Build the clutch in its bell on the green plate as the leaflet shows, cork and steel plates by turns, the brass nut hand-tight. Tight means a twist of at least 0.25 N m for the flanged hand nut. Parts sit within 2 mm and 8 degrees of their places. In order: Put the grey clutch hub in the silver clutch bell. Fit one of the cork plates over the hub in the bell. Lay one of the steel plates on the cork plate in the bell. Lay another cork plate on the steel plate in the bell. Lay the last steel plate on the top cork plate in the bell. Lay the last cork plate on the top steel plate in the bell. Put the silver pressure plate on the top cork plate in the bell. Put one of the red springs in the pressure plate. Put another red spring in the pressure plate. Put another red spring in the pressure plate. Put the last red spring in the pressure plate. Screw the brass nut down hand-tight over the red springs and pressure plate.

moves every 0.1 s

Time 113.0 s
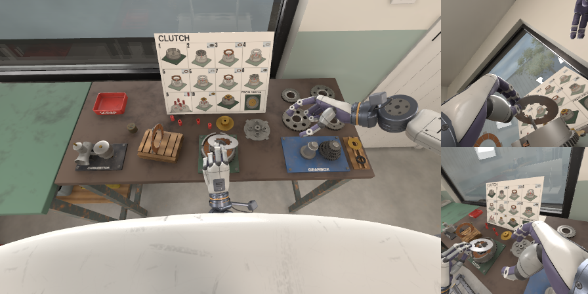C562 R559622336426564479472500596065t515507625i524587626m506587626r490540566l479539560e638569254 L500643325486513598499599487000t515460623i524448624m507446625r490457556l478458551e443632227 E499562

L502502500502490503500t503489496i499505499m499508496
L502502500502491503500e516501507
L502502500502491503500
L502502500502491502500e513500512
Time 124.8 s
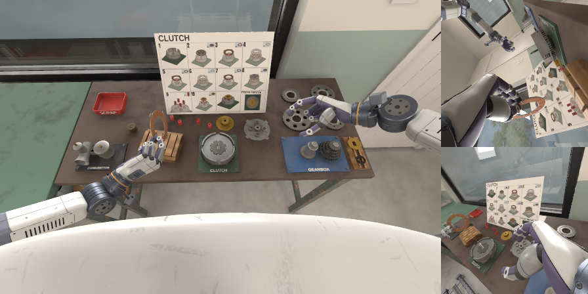C562 R559622336426564479472500596065t515507625i524587626m506587626r490540566l479539560e638569254 L452633328512501599404526511000t515460624i523446625m506446625r490458556l478458551e370587242 E499562

L526500497497496481500
L526501498497496481500
L526501497497496480500e521529500
L525501497497496480500
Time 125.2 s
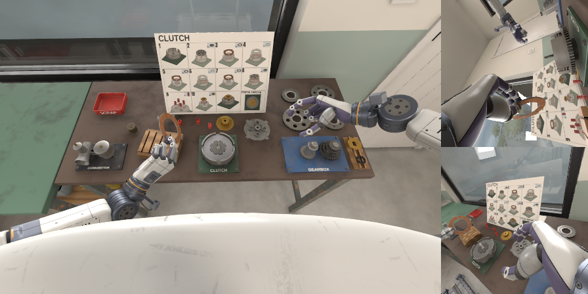C562 R559622336426564479472500596065t515507625i524587626m506587626r490540566l479539560e638569254 L461634327508502600412548506000t515460624i523446625m506446625r490458556l478458551e377599241 E499562

L525501497497497481500
L525502497497497481500
L525501497497496481500
L526501497497496481500
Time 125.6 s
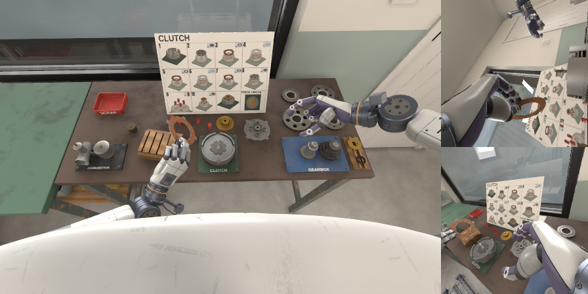C562 R559622336426564479472500596065t515507625i524587626m506587626r490540566l479539560e638569254 L472634326503506600430572498000t515460624i523446625m506446625r490458556l478458551e387610240 E499562

L525501498497496481500
L525501497497496480500
L525501497497496481500e531521499
L526500497496497481500
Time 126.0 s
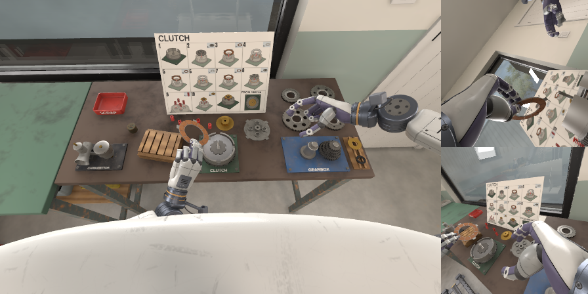C562 R559622336426564479472500596065t515507625i524587626m506587626r490540566l479539560e638569254 L482635325500509600452587492000t515460624i523446625m506446625r490458556l478458551e400619238 E499562

L525500498496497481500
L525501497497496480500
L525501497497496480500
L525501497497496480500
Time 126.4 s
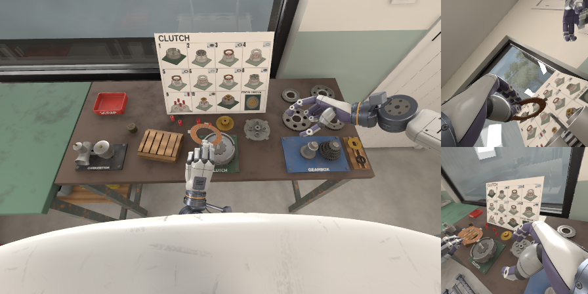C562 R559622336426564479472500596065t515507625i524587626m506587626r490540566l479539560e638569254 L491635324498514599478596486000t515460624i523446625m506446625r490458556l478458551e413626237 E499562

L525503498496496481500
L522509498497497483500
L516516498498498488500
L509522499499499493500e519505505
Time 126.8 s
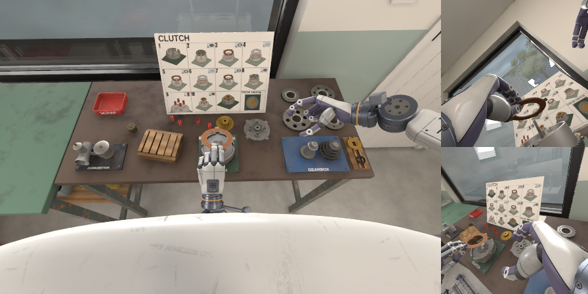C562 R559622336426564479472500596065t515507625i524587626m506587626r490540566l479539560e638569254 L499640323498518598498598482000t515460624i523446625m506446625r490458556l478458551e427630236 E499562

L504523500499499497500e512503506
L501518501
L500509500
Lt501488496i499508497r500499499
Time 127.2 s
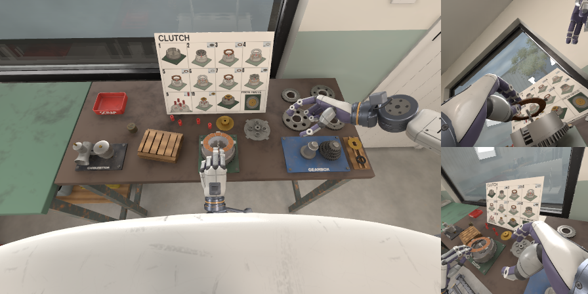C562 R559621336426564479472500596065t515507625i524587626m506587626r490540566l479539560e638569254 L500646323497519598500598481000t515460624i523446625m506446625r490458556l478458551e431631238 E499562

hold
hold
L499504500500500499500
L499507500501500498500
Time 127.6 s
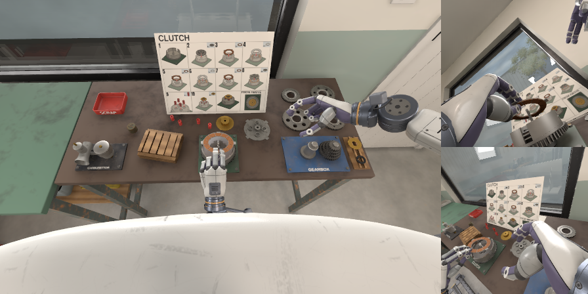C562 R559621336426564479472500596065t515507625i524587626m506587626r490540566l479539560e638569254 L500647323498519598501598481000t515460624i524447625m506446625r490457556l478458551e431631238 E499562

L499509500
L499508501501500499500
L500508501
L500508500
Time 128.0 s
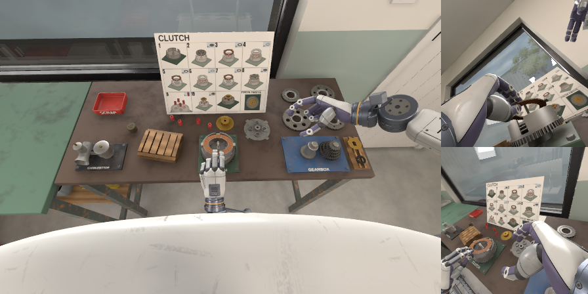C562 R559621336426564479472500596065t515507625i524587626m506587626r490540566l479539560e638569254 L499650323498518598502598482000t515460624i524447625m506446625r490457556l478458551e432631239 E499562

L500508499497500500500
L500507499494500500500
L500506500492500499500
L500506500491501499500
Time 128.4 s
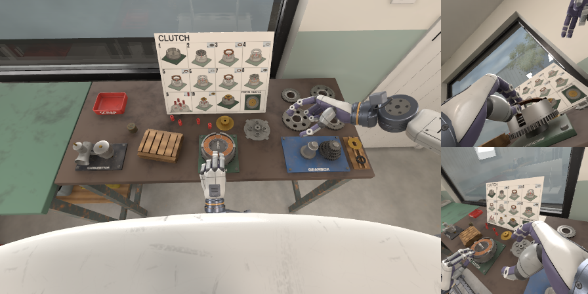C562 R559621336426564479472499596065t515507625i524587626m506587626r490540566l479539560e638569254 L499653323498525597503597475000t515460624i524447625m506446625r490457556l478458551e433631237 E499562

L500506499491501500500
L500506499492500500500
L500504500495500500500t502486495
L500502500
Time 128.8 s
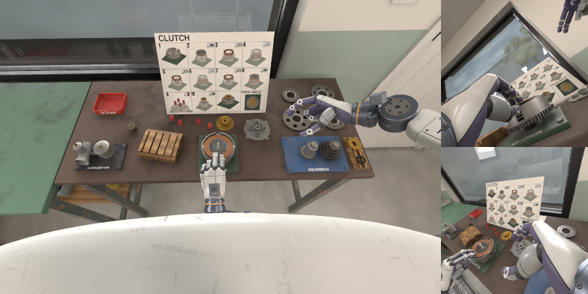C562 R559621336426564479472499596065t515507625i524587626m506587626r490540566l479539560e638569254 L499655323499534594503594466000t515461624i524447625m506446624r490457556l478458551e432631235 E499562

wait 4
L499501500
hold
hold
hold
Lt501493498i499504499m500502499
L500499500t500501500i500501500m500501500
L500498500t500502500i500498500m500498500
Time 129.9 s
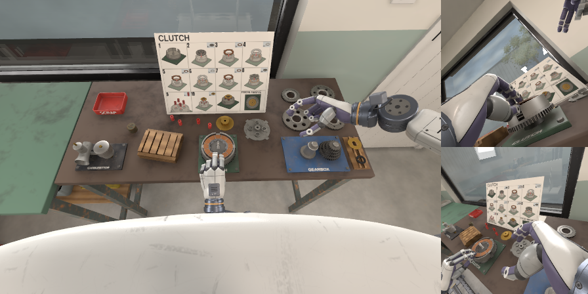C562 R559621336426564479472499596065t515507625i524587626m506587626r490540566l479539560e638569254 L499655323499534594503594466000t515461624i524447626m506446625r490457556l478458551e431631235 E499562

L500498500t500504500i500496500m500496500
L500499496t500504500i500495500m500495500
L500499491m500497500
L500500488t499504500m500499500
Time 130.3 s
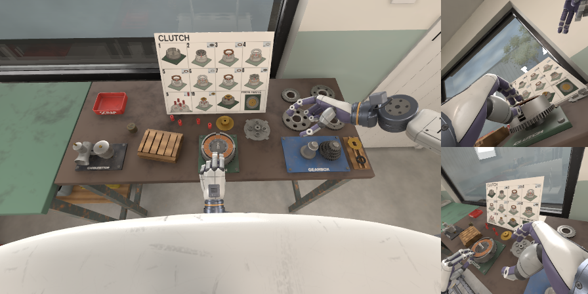C562 R559621336426564479472500596065t515507625i524587626m506587626r490540566l479539560e638569254 L499655321499534594503594466008t516464624i524442625m506441625r490457556l478458551e431631233 E499562

L500499488t499503500m500501500
L500499488t499502500e498499496
L501500489e498499497
Lt500499500i500499500m500499500r500501504l500501503
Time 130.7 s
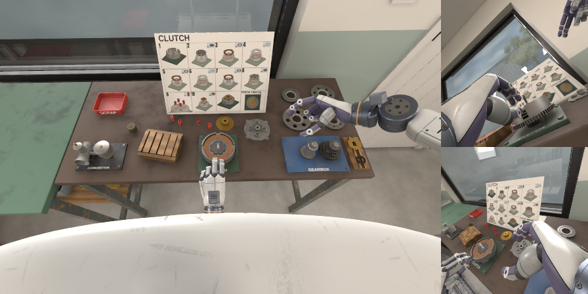C562 R559622336426564479472499596065t515507625i524587626m506587626r490540566l479539560e638569254 L499654316499534594503594466011t515467624i524441626m506442625r490457556l478458551e430631231 E499562

L500500497t500499500
Lm500498501r500502507l501502506
L500500500l500501503
Li499499500r500499503l500500503
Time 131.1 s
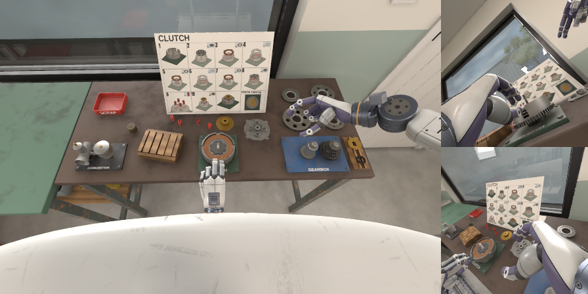C562 R559622336426564479472500596065t515507625i524587626m506587626r490540566l479539560e638569254 L499655316499534594503594466011t515466624i524440626m506440625r490459563l478460556e430631231 E499562

Ri499501500m500499500 Lr500500502l500500502
Rt500495500i497506500m500488496 Lr500500502
Rt500489500i495512500m499466479
Rt500484499i493515499m500461461 Lr500501501l501500501
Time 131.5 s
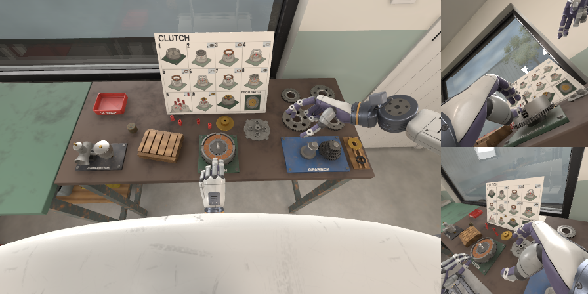C562 R559622336426564479472500596065t515502625i521594626m505570619r490540566l479539560e638569254 L499655316499534594503594466012t515466624i523439626m506440625r490459565l478460558e430631231 E499562

Rt500486498i494512498m501473460 Lr500501501
Rm501490475
Ll500501501
Rm500500494
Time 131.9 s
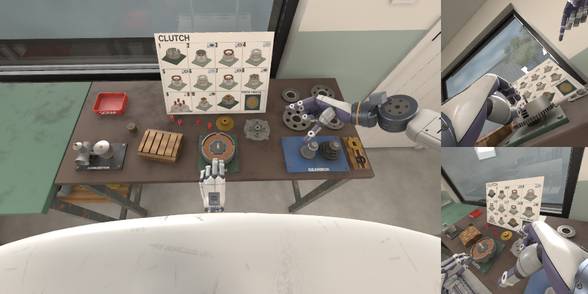C562 R559622336426564479472500596071t515488623i515606624m506543579r490540566l479539560e638569254 L499655316499534594503594466012t515466624i523439626m506440625r490460566l479461559e430631231 E499562

hold
R499503502500503500500t500516502i500489502 L498496498500501499500
R496508505499507499500i500489502 L494489496499504498500
R493513507499511499500t500513500i500488500 L487484497499509495500
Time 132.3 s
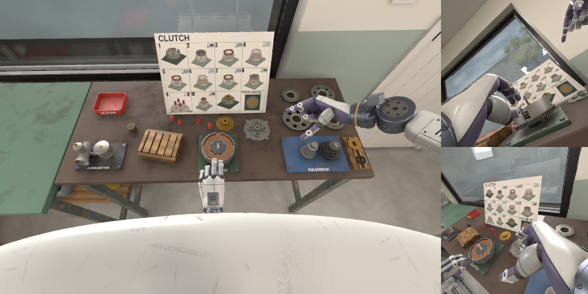C562 R558622337426564481475500597059t515497625i515598626m506544575r490540566l479539560e638569254 L499653315500534594503594466012t515466624i523439626m506440625r490460566l478461560e427630230 E499562

R492513508500513499500t500508499 L481485501499514492500
R492514509500513498500t500510500i500497498 L476488506498517490500
R492515509500513498500t500514500i500491499 L474489509497518490500
R493514509500512499500t500512500i500487500 L476489509496517490500
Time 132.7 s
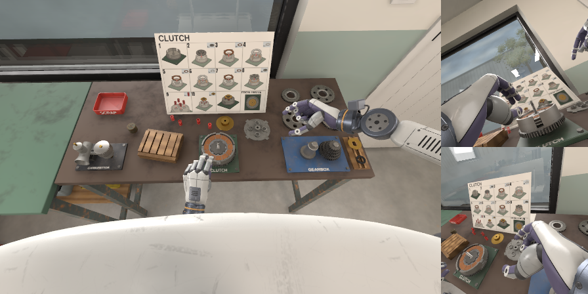C562 R556628341425565493491501600041t515510625i515589625m506544575r490540566l479539560e638570256 L492648316521536591506592462012t515466624i523439626m506440625r490460566l478461560e409624233 E499562

R494511507500511500500t500508500i500488500 L479490507496515492500
R494509506500509500500t500501500i500495500 L481491506496513493500e465479515
R493511505500510499500t500501500i500495500 L480491507494513493500e465476516
R493513508499512499500t501500500i500498500 L477489509492514492500
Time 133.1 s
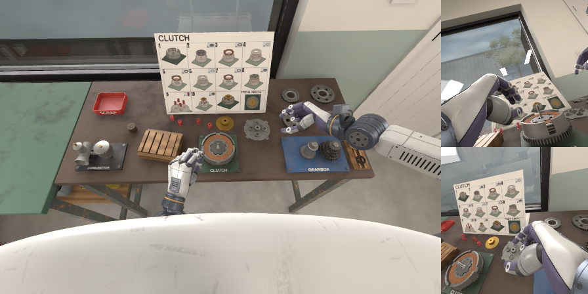C562 R553632344425566503505501600025t515519625i515576625m506544575r490540566l479539560e636575257 L485644319543537582508589456012t515466624i523439626m506440625r490460566l478461560e394616239 E499562

R494514510499513499500t501508499i501490499m500500498r500500498l500500498 L474488510490515492500
R494514510500514498500t500504499i500496499m500500499r500500499l501500500 L472487511488515492500
R493515509500514498500t501512498i501488498m500500498r500500498l500500498 L472487511486514492500
R492515509500514499500t499497501i499503501m500500501r500500501l500500501 L473486511485513493500
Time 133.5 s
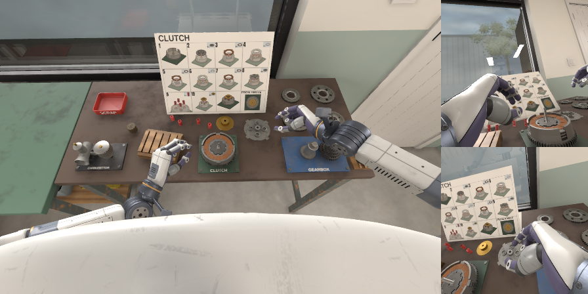C562 R550638347428567515522502597016t515525624i516569624m506543573r490540565l479539559e629592252 L475640322563542566507581441012t515466624i523439626m506440625r490460566l478461560e380602244 E499562

R492514509500513499500 L473486511484512494500
R492514509500513499500t499493501 L473486512483510495500
R492514509500513498500 L473487511482508496500
R491515509500514498500 L473486511480507496500
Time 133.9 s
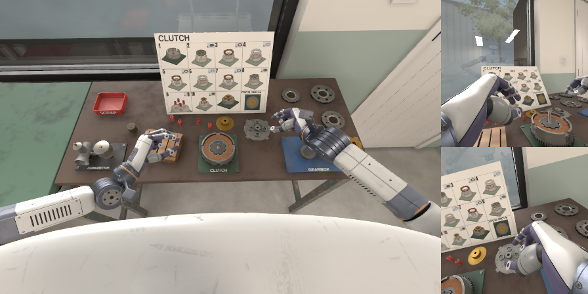C562 R547644352433568529541502591021t515521625i515572626m506543574r490540566l478539560e617607248 L464634326576550542502563422012t515466624i523439626m506440625r490460566l478461560e370586247 E499562

R491515509500514499500 L473486511479505497500
R491515509500513499500e465528496 L474486511479502498500
R491514509499513499500 L474486511480500499500
R491514509499513499500 L475486510480498499500
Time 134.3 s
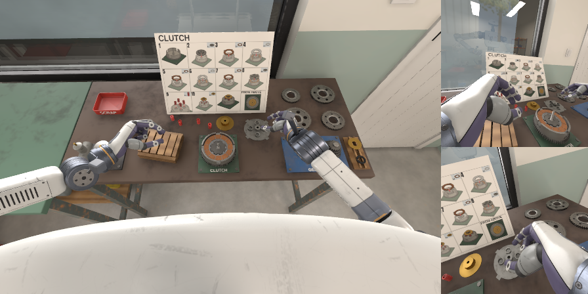C562 R544649356439569539555501583021t515521624i515572626m506544574r490540566l478539560e603619246 L455629329579556525500541409012t515466624i523439626m506440625r490460566l478461560e364572248 E499562

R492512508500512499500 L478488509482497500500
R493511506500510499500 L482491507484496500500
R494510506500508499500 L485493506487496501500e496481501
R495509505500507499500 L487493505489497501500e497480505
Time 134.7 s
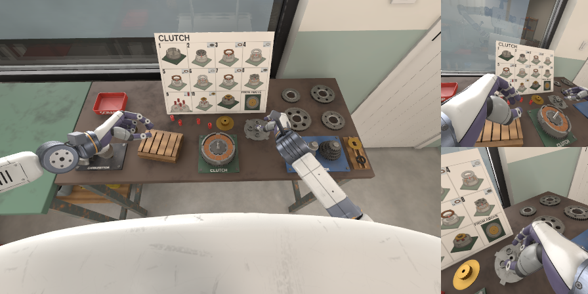C562 R541654359447570548568501574021t515521624i515572626m506544574r490540566l478539560e591625245 L447625332578561515504519402012t515466624i523439626m506440625r490460566l478461560e362563247 E499562

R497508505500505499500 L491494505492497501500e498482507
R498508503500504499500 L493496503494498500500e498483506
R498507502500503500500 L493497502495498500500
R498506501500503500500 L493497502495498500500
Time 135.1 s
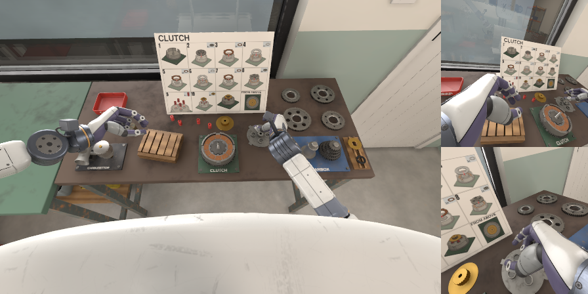C562 R540658361451571551573500569021t515521624i515572626m506544574r490540566l478539560e585628245 L443623333577563510507507401012t515466624i523439626m506440625r490460566l478461560e361557249 E499562

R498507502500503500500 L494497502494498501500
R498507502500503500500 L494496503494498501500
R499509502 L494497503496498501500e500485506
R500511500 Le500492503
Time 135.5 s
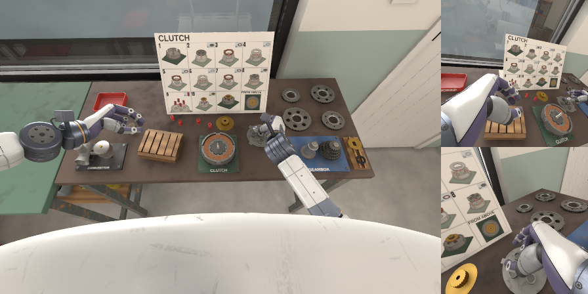C562 R540661362453571553575500566021t515521624i515572626m506544574r490540566l478539560e581629245 L441622334577564508510501400012t515466624i523439626m506440625r490460566l478461560e361551251 E499562

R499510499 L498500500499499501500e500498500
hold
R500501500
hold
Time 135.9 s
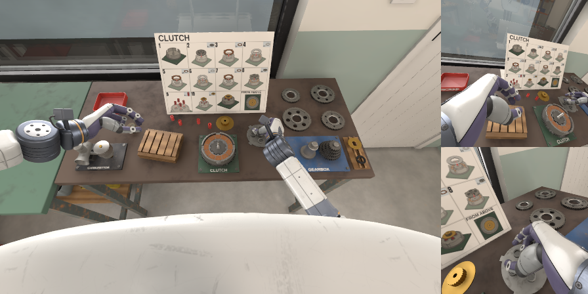C562 R539663361453571553575500566021t515521624i515572626m506544574r490540566l478539560e580629245 L440622334576564508511500401012t515466624i523439626m506440625r490460566l478461560e361550252 E499562

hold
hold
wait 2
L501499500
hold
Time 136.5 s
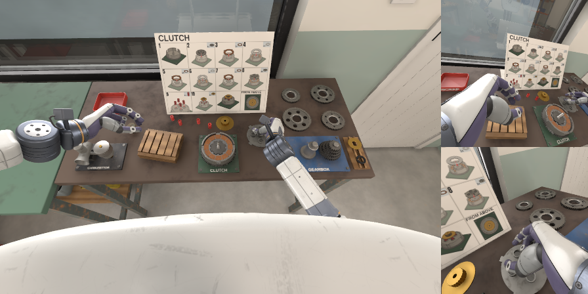C562 R539663362453571553575500566021t515521624i515572626m506544574r490540566l478539560e580629245 L440622334576564508511500401012t515466624i523439626m506440625r490460566l478461560e361550252 E499562

hold
L500500500
hold
R500500499
R501500496
R503500492
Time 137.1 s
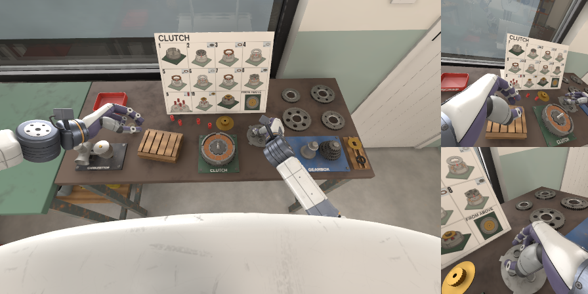C562 R540663361453571553575500566021t515521624i515572626m506544574r490540566l478539560e581629244 L440621334576564508511500401012t515466624i523439626m506440625r490460566l478461560e361550252 E499562

R504500488
R505500486
R504500486500499500500e510497489
R504500489
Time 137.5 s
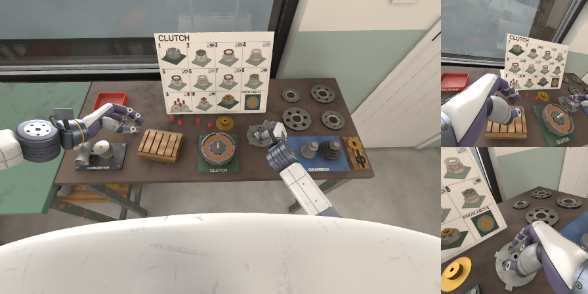C562 R541663356453571553575500566021t515521624i515572626m506544574r490540566l478539560e583628240 L440621334576564508511500401012t515466624i523439626m506440625r490460566l478461560e361550252 E499562

R502500494
hold
hold
R500501500t500502500i500498500
R500506500t500505499i500496499
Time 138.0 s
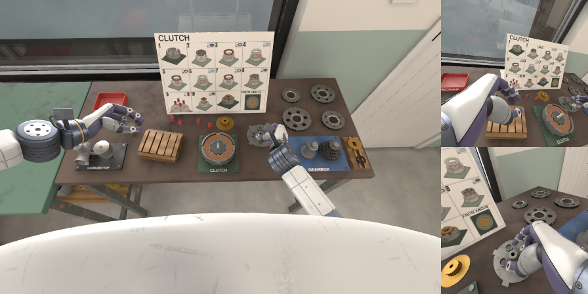C562 R542663354453571553575500567021t515522624i515572626m506543574r490540566l478539560e584628238 L440621334576564508511500401012t515466624i523439626m506440625r490460566l478461560e361550252 E499562

R500511500500500499500t501511498i501489498m500500498r500500498l500500498
R500512500t500504499i500496499m500501500r499500500l501500500
R500509500t501509498i501491498m500500498r500500498l501500499
R500505500t500500501i500499500m500500501r500500501l500500501
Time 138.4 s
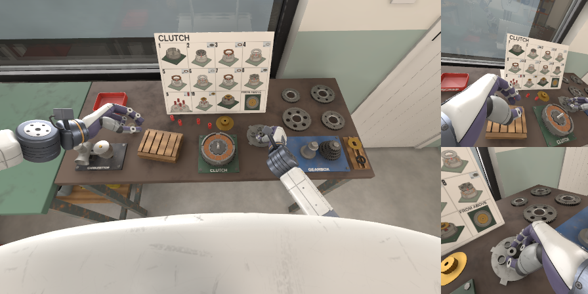C562 R542667354453571553575500567009t515530623i516564624m506544573r490540565l479539559e583628238 L440621334576564508511500401012t515466624i523439626m506440625r490460566l478461560e361550252 E499562

Rt501507499i501493499m500500498r500500499l500500499
Rt500495502i499506502m500500502r500500501l500500501
Rt500494501r500500501
Rt499493501i498507501
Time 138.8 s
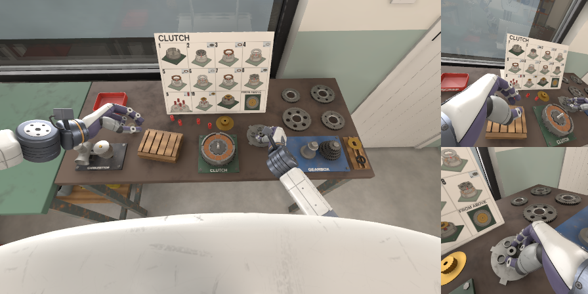C562 R542667354453571553575500567014t516527624i515568626m506543574r490540566l479539559e583628238 L440621334576564508511500401012t515466624i523439626m506440625r490460566l478461560e361550252 E499562

Rt499499500i500495500
hold
Ri501493500
Ri500493500
